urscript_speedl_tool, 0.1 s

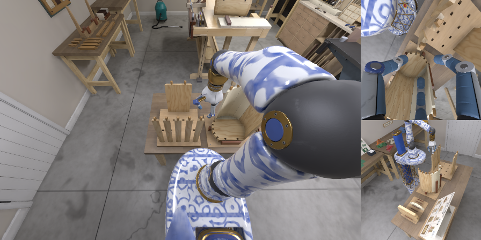R 137 482 362, 1 100 0, -7 0 100, 58, tips 0 -37 147, 32 18 147, -32 19 147. Base. Head 0 58. Camera 861, 0 85 53, 100 0 0

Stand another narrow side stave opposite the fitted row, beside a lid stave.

speedl(in_tool([0.054, 0.005, 0.016, -0.01, -0.01, 0.20]), a=5)
rq_move(150)
set_thumb([0.000, 0.000, 0.000])
set_index([0.000, 0.000, 0.000])
set_middle([0.000, 0.000, 0.000])
set_base([0.000, 0.000, 0.00])
set_head([0.00, 0.00])
